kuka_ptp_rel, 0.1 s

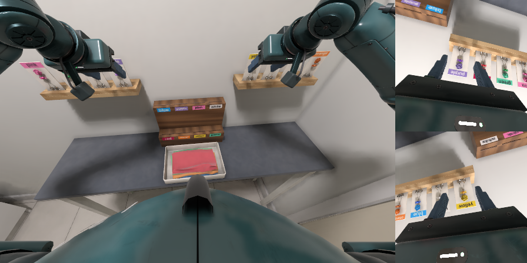R joints 81 48 -53 116 59 -94 51, 530 -202 375, 70 7 -71, -9 100 1, 63. L joints 81 57 -52 127 60 -101 62, 479 251 377, 71 7 -70, -11 99 0, 61. Torso joints 379. Base. Head 0 48. Camera 108 0 545, 67 0 -74, 0 -100 0

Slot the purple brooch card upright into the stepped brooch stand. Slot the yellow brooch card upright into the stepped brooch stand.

R: PTP_REL {A1 0.11, A2 -0.48, A3 -0.16, A4 -0.74, A5 0.12, A6 -0.17, A7 -0.16}
L: PTP_REL {A1 -0.12, A2 -0.17, A3 0.10, A4 -0.73, A5 0.39, A6 0.26, A7 -0.17}
